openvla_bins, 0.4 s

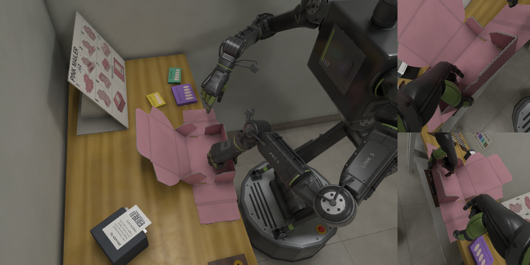R 58 -105 1180, -10 65 75, -57 59 -58, 41, tips 15 8 125, 15 85 126, 6 43 74, -10 40 66, -22 39 60. L 83 108 1085, 7 65 76, 99 3 -11, 40, tips 15 -10 125, 15 -85 125, 6 -44 72, -10 -40 64, -21 -39 58. Base. Camera 1680, 4 -64 -77

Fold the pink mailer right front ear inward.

135 122 142 115 152 179 109 128 128 128 128 128 128 128 128 128 128 128 128 128 128 128 128 128 128 128 128 128 99 128 128 128 128 128 128 128 128 128 128 128 128 128 128 128 128 128 128
